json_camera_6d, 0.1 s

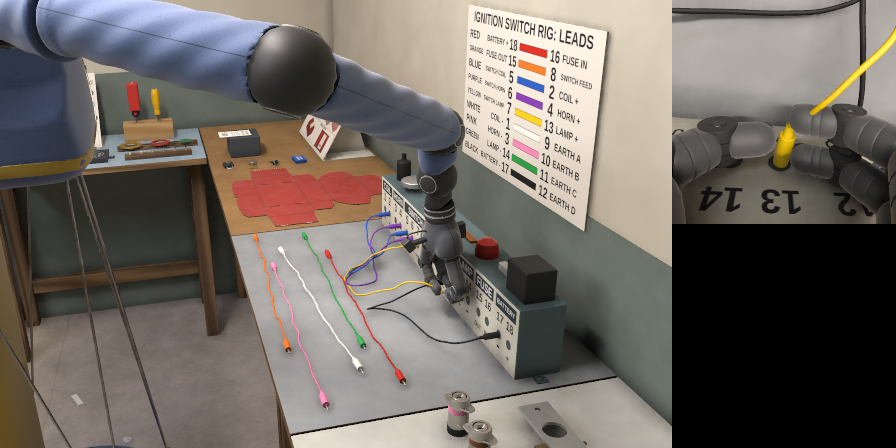R 225 143 1458, 14 88 46, -31 -40 86, 9, tips 0 -17 156, 15 13 159, -15 15 159. Base. Camera 737, -2 -93 -37
{"arm": {"position": [0.225, 0.143, 1.458], "rotation": [-0.939, 0.264, -0.221, -0.315, -0.401, 0.860], "gripper": 0.009, "thumb": [0.000, -0.017, 0.156], "index": [0.015, 0.013, 0.159], "middle": [-0.015, 0.015, 0.159]}, "base": [0.000, 0.000, 0.000]}

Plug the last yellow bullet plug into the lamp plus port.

{"arm": {"position": [0.225, 0.142, 1.458], "rotation": [-0.939, 0.263, -0.221, -0.315, -0.402, 0.860], "gripper": 0.013, "thumb": [0.000, -0.019, 0.158], "index": [0.015, 0.017, 0.160], "middle": [-0.015, 0.017, 0.160]}, "base": [0.000, 0.000, 0.000]}
